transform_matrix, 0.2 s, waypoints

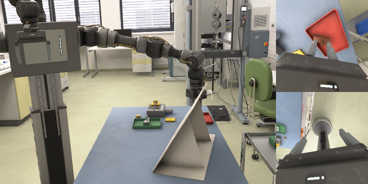R 379 -80 413, 0 0 -100, 0 -100 0, 110. L 442 729 58, 0 0 -100, 96 27 0, 32. Base. Camera 1673 -184 562, -88 40 -25, 42 90 -4
right matrix: 1.000 0.000 -0.001 0.379 0.000 -1.000 0.000 -0.080 -0.001 0.000 -1.000 0.413; gripper: 0.110
left matrix: -0.272 0.962 0.000 0.442 0.962 0.272 0.002 0.729 0.002 0.000 -1.000 0.058; gripper: 0.032
base: 0.000 0.000 0.000

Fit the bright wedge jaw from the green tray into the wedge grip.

right matrix: 1.000 0.000 0.000 0.379 0.000 -1.000 0.000 -0.080 0.000 0.000 -1.000 0.413
left matrix: -0.251 0.968 0.000 0.439 0.968 0.251 0.003 0.720 0.003 0.000 -1.000 0.092
